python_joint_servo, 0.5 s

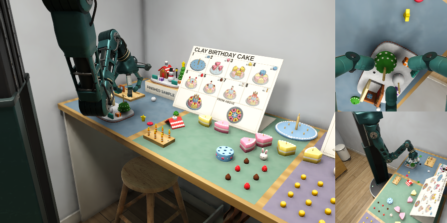R joints -67 10 127 -24 -102 -154, 258 311 106, 0 1 -100, -88 -48 -1, 53, tips 0 -35 140, 30 18 140, -30 18 140. Torso joints 644. Base. Camera 100 -760 498, 27 87 -41, 96 -29 0
arm.servo_j([-1.168, 0.174, 2.222, -0.413, -1.784, -2.687])
arm.gripper.move(0.053)
arm.move_thumb(0.000, -0.035, 0.140)
arm.move_index(0.030, 0.018, 0.140)
arm.move_middle(-0.030, 0.018, 0.140)
torso.move(0.644)
base.move(0.000, 0.000, 0.000)

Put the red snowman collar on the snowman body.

arm.servo_j([-0.809, 0.013, 2.312, -0.224, -1.657, -2.891])
arm.gripper.move(0.054)
arm.move_thumb(0.000, -0.036, 0.140)
arm.move_index(0.031, 0.018, 0.140)
arm.move_middle(-0.031, 0.018, 0.140)
